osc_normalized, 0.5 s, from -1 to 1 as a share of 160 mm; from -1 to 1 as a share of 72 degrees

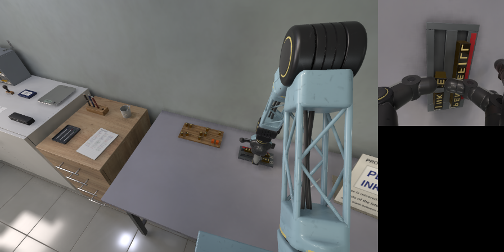R 676 13 797, 19 -7 -98, 98 -7 20, 11, tips 0 -18 158, 30 94 176, 0 16 160, -30 94 176. Camera 18 224 1645, 67 17 -72, 25 -97 0

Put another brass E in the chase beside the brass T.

[-0.021, -0.009, -0.051, -0.004, 0.002, 0.007, 1.00, 0.000, 0.000, 0.000, 0.000, 0.000, 0.000, 0.000, 0.000, 0.000, 0.000, 0.000, 0.000]
